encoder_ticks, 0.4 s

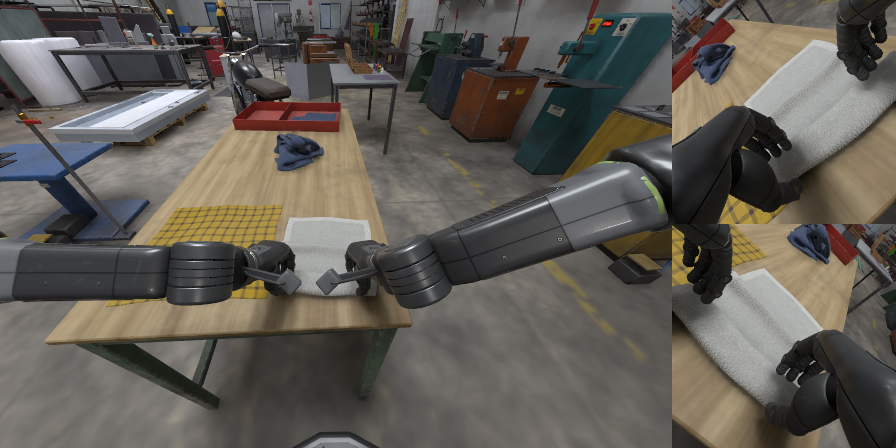R joints 132 27 -125 130 -128 57 -73, 443 -47 856, 6 6 -100, 97 22 7, 34, tips 15 22 124, 21 71 125, 4 71 125, -13 72 121, -27 74 109. L joints 109 49 -102 134 49 -70 83, 445 109 855, 7 -7 -100, -97 23 -8, 35, tips 15 -22 124, 21 -72 125, 3 -72 125, -12 -72 122, -27 -74 109. Torso joints 180. Base. Camera 167 0 1267, 74 -1 -67, -1 -100 0
3547,2351,622,3532,593,2700,1222,34,15,22,124,21,71,125,4,71,125,-13,72,121,-27,74,109,3287,2604,883,3578,2608,1257,2993,35,15,-22,124,21,-72,125,3,-72,125,-12,-72,122,-27,-74,109,180,0,0,2048

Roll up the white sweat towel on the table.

3531,2347,622,3576,505,2758,1289,35,15,22,124,21,71,125,4,72,125,-13,72,121,-27,74,109,3268,2608,876,3622,2520,1230,3039,35,15,-22,124,21,-72,126,3,-72,125,-12,-72,122,-28,-73,109,180,0,0,2048
